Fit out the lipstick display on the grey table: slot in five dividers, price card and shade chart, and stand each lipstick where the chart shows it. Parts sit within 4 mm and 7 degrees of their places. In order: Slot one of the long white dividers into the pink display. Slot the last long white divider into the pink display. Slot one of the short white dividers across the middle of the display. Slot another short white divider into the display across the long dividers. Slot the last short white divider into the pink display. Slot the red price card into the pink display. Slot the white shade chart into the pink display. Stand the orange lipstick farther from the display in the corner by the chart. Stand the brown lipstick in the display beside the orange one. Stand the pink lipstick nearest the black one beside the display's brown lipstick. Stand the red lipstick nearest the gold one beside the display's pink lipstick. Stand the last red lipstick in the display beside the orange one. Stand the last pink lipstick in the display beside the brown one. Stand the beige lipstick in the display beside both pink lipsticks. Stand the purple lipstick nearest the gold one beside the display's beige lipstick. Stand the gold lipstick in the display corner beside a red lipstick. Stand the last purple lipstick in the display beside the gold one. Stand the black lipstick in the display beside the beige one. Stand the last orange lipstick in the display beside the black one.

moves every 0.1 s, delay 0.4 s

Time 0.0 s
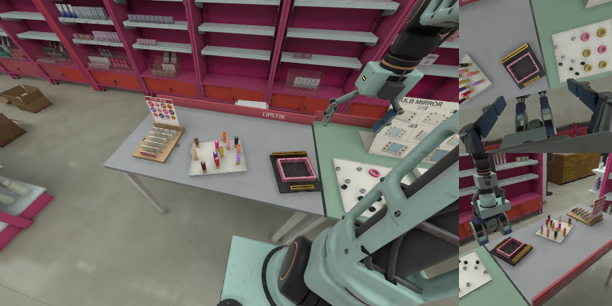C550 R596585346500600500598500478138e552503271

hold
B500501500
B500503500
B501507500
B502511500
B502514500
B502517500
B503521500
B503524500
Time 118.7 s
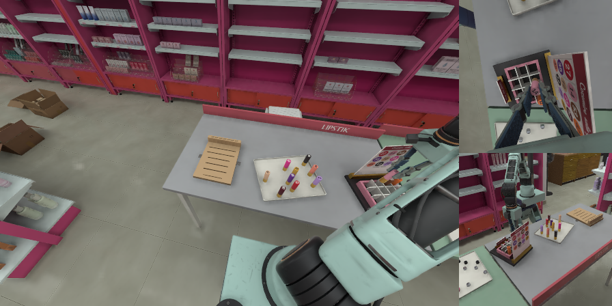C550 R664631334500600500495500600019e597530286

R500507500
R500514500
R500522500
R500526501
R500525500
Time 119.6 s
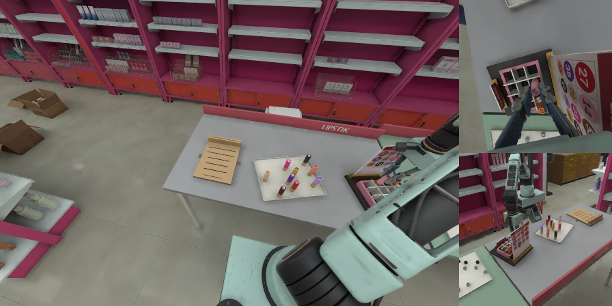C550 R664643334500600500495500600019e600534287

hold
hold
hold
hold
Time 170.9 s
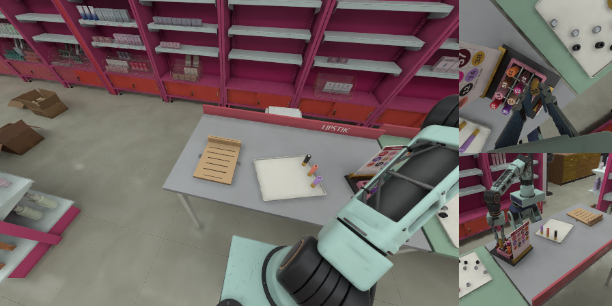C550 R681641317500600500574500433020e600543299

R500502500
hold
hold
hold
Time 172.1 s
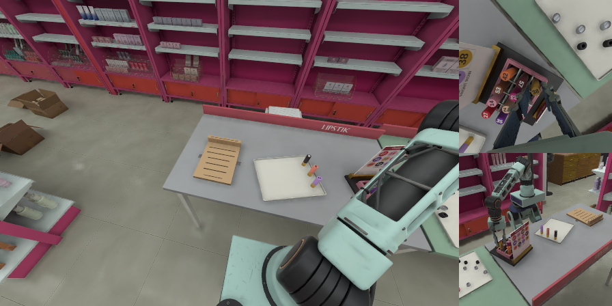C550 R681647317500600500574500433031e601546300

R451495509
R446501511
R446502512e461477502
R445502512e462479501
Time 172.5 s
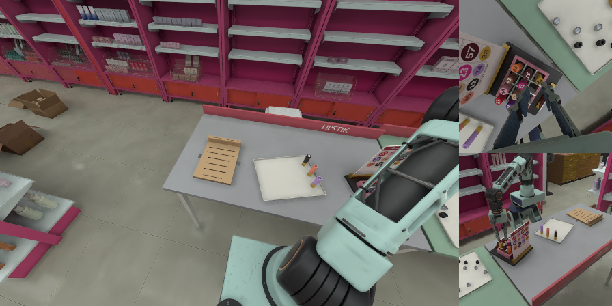C550 R676636318500600500574500433031e595537299

R446502512
R447501512
R447502513
R447502514
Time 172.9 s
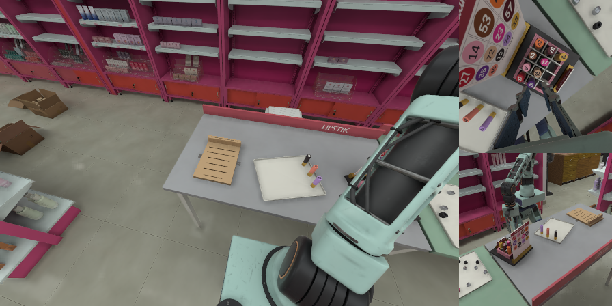C550 R650635323501600500574500433031e574522300

R447502514
R447502514
R449503514
R458507512
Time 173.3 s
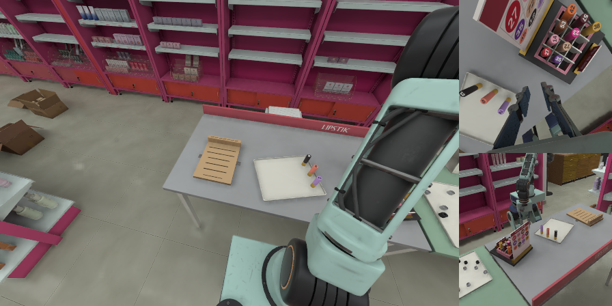C550 R627636329501600500574499433031e560515297

R469512509501500501500
R484513504
R494511502
R499505501
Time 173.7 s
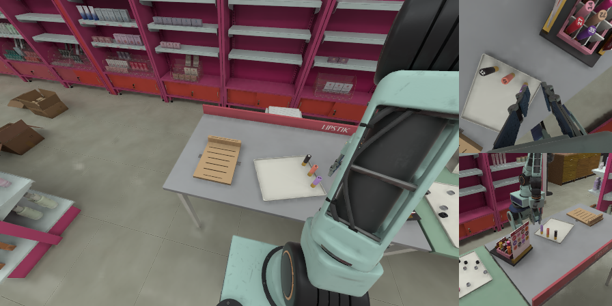C550 R604637335501600499574499433031e549511294

R500501500500500500500
hold
R500500500
R500502500
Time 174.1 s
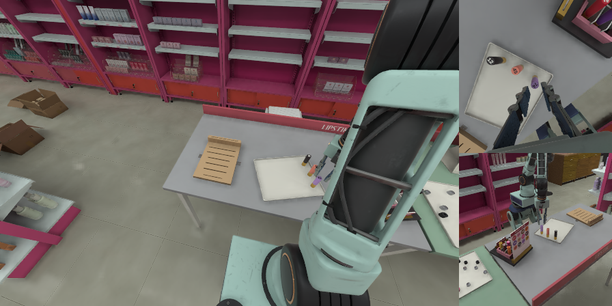C550 R598642337500600500574500433031e548512295

R500508500
R500515500e501507512
R500518501
R500516501
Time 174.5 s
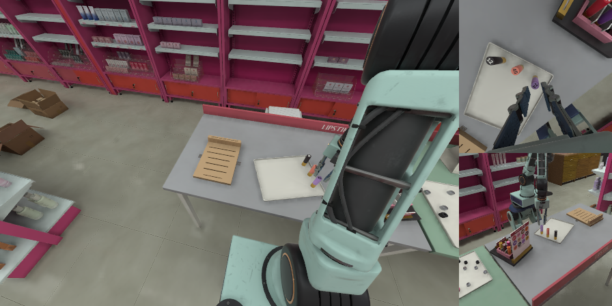C550 R597642337500600500574500433031e548512295

R500509500
hold
R500500500
R500500500500500500469
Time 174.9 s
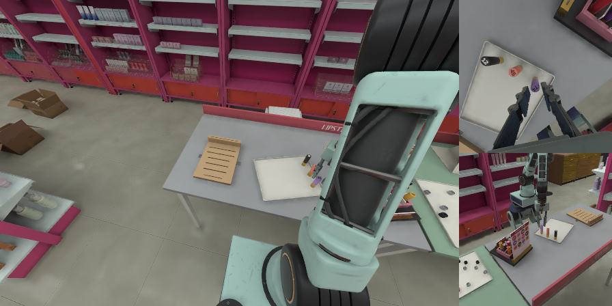C550 R597647337500600500574500433031e549514299

hold
hold
hold
hold
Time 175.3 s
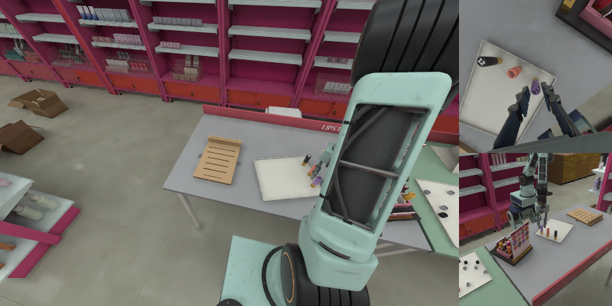C550 R597650337500600500574500433031e550515301

hold
hold
hold
R500491499
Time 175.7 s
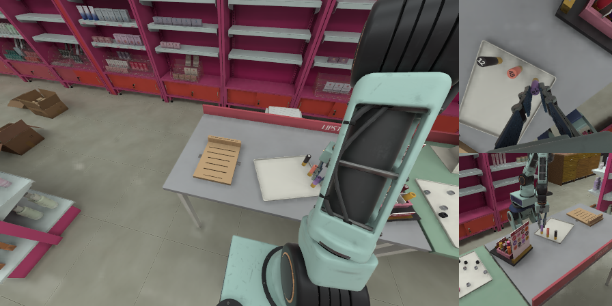C550 R597650337500600500574500433020e550515301

R501480499
R503467499
R507459498
R517458495
R528462493
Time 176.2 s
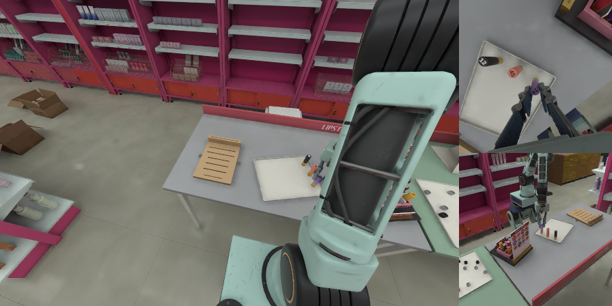C550 R597647337500600500574500433019e549515300

R538473490
R545483487
R548492486
R549497487
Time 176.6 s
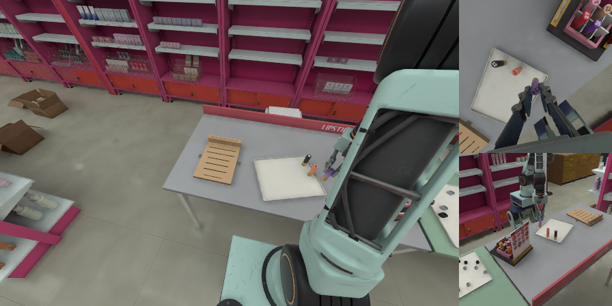C550 R605628335500600500574500433019e548508289

R550500487
R549500487
R550499486e527517512
R549499486
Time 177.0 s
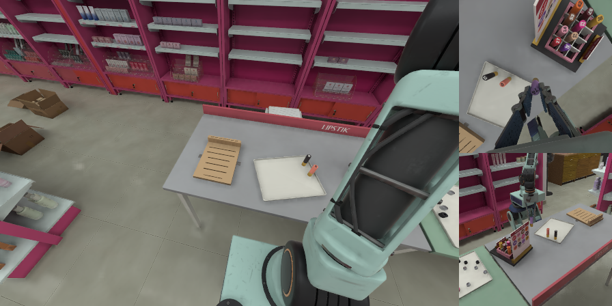C550 R622623330499600500574500433019e555510291

R549499486
R549500487
R548504487500500499500
R544510488
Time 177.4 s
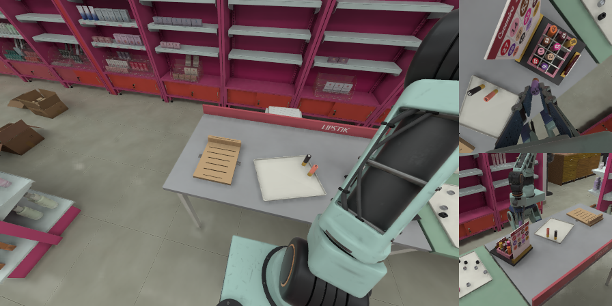C550 R647622323499600500574501433019e571519297

R531516492
R518520495
R507517498
R502511500
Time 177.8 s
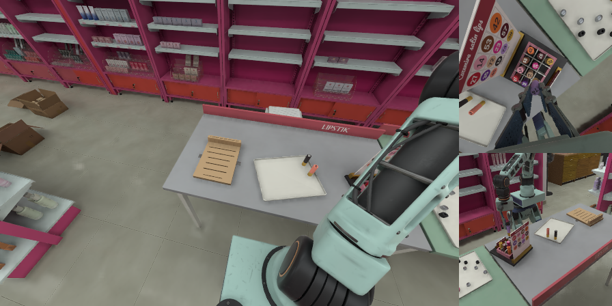C550 R667624317499600500574501433019e586529298

hold
hold
hold
R500500500
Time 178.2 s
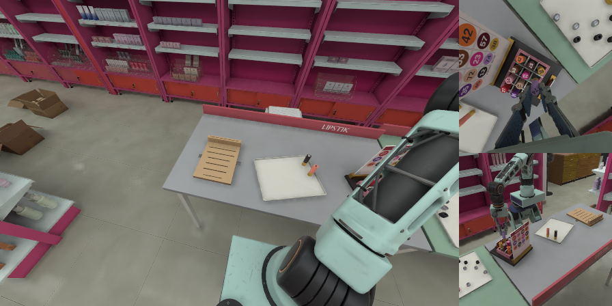C550 R672631316500600500574500433019e591533298

R500501500
R500507500
R500514500
R500522500
R500526500
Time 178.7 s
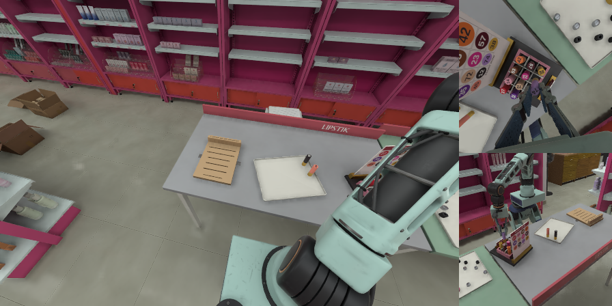C550 R672632316500600500574500433019e591533299

R500525500
R500519500
R500512499
R500508499500500500511
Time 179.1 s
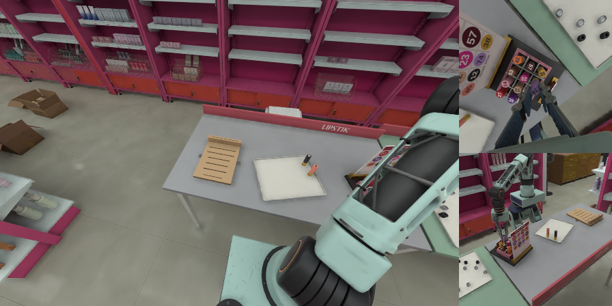C550 R672639316500600500574500433019e592535300

hold
hold
hold
hold
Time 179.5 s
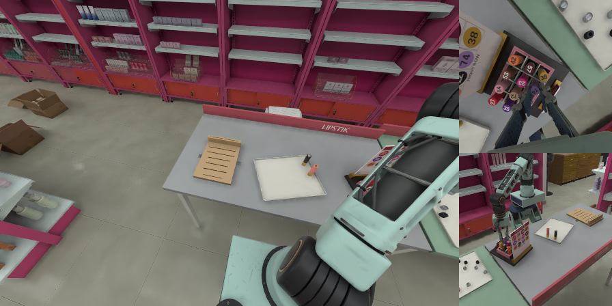C550 R672647316500600500574500433020e594538301

hold
hold
hold
R500499500
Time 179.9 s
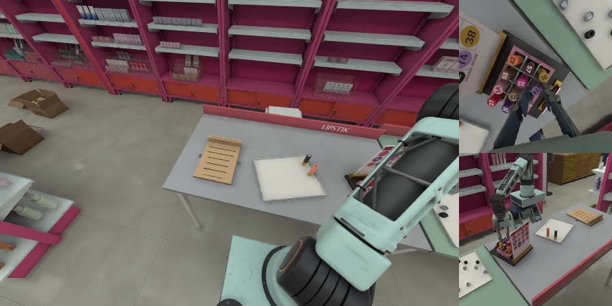C550 R672647316500600500574500433031e595539301

R500490500e496497502
R498480501
R489471503
R478469505
R465480510
R454495513
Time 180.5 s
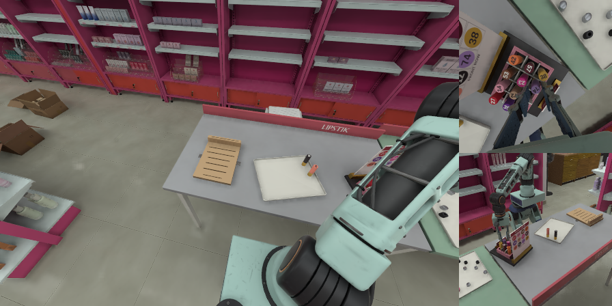C550 R672643316500600500574500433031e593537301

R449501515
R449501516
R451502520
R452502524e469490503
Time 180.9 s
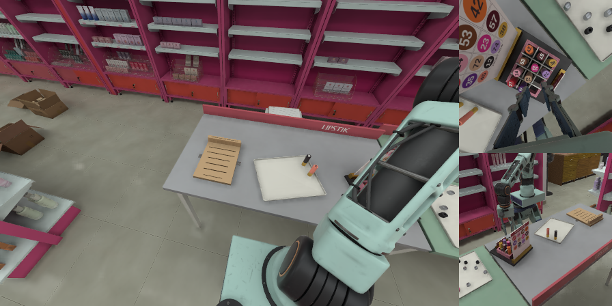C550 R657635320500600500574500433031e580526300

R455502529e471493506
R458501532
R460502536
R461502538
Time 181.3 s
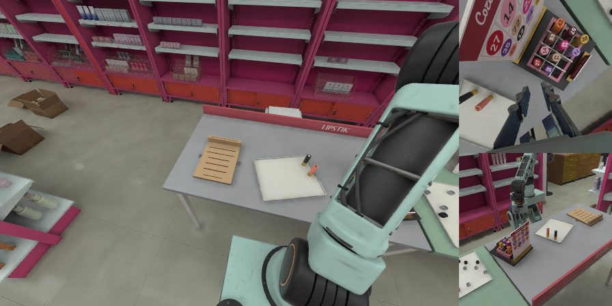C550 R638635328501600500574500433031e569520300

R463501539
R463501540
R464502539
R465503537
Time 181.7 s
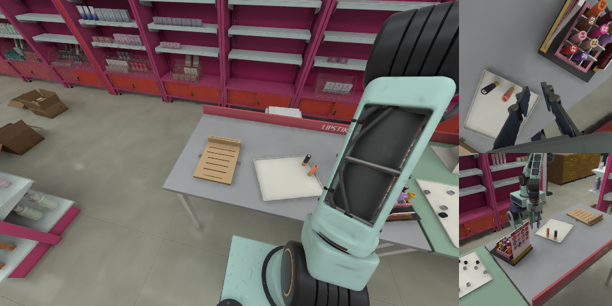C550 R620636342501600500574499433031e558518303

R472507530
R480512521
R490513511
R496510504501500500500
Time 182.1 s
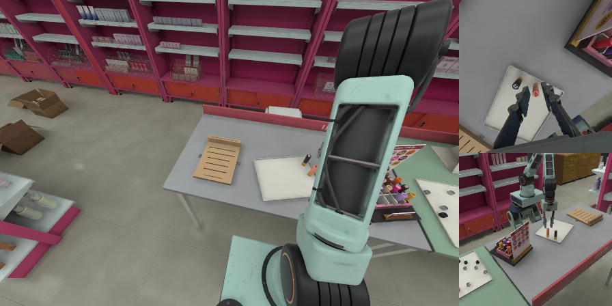C550 R602637361500600499574499433031e548521309

R499505501
hold
hold
R501508500e499505504
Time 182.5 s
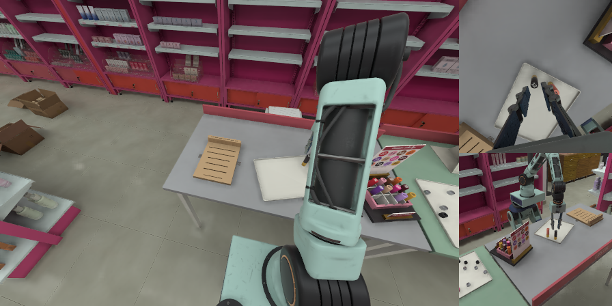C550 R596641367500600499574499433031e546524312

R501515500e500508508
R500518500
R500515500
R500510500
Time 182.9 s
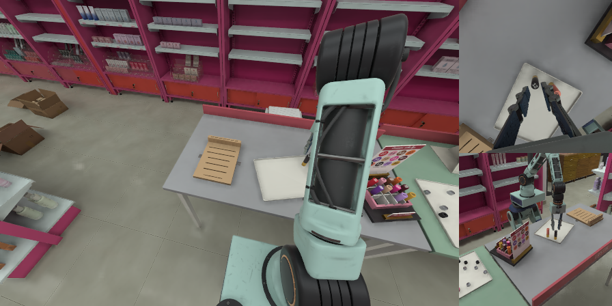C550 R596642367500600500574500433031e546524313

hold
R500500500
R500499500500500500469
R500500500
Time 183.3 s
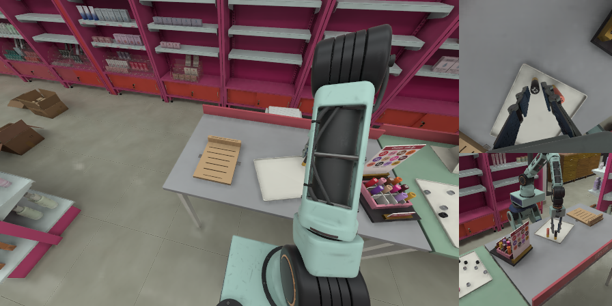C550 R596650367500600500574500433031e547528316

hold
hold
hold
hold
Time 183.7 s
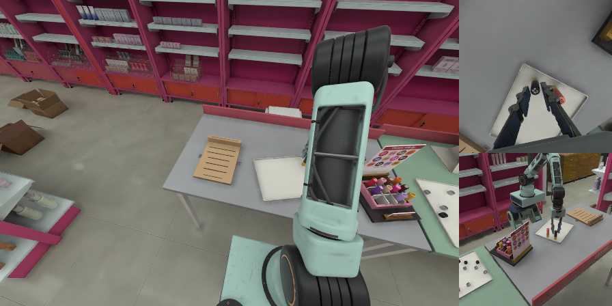C550 R596650367500600500574500433025e547528316

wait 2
R500490500
R500477499
R503462497
R507454492
